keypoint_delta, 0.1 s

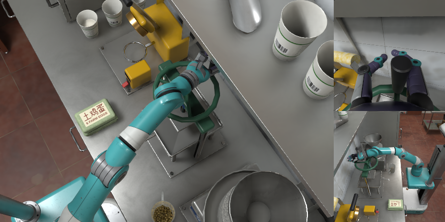R 169 1002 589, 67 19 72, 73 1 -68, 7, tips 0 -11 122, 10 11 123, -10 10 123. Camera 1476, 1 93 37, 100 -1 0

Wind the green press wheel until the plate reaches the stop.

R456496518487509506483509514i500499499m500500501
